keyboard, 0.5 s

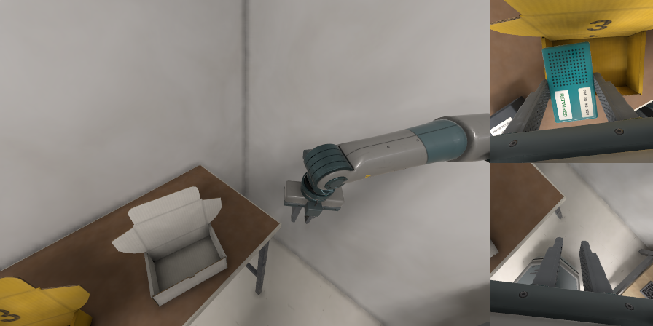R 167 477 350, 4 97 26, 99 0 -13, 28. L -584 514 31, -6 99 14, 93 0 36, 70. Base. Camera 704, 0 61 79, 100 0 0

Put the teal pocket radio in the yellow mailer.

L> d1 f47 w8 e3 x5
